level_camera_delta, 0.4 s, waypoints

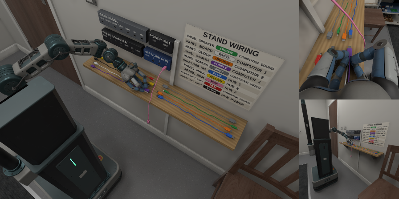R -36 897 774, 69 63 -35, -72 55 -42, 10, tips 0 -13 158, 21 0 125, 0 15 160, -13 0 159. Base. Camera 1693, 0 80 61, 100 0 0

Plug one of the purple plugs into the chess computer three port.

R500346500498454494490t500500500i500500500m500492497r509500496 B500500500
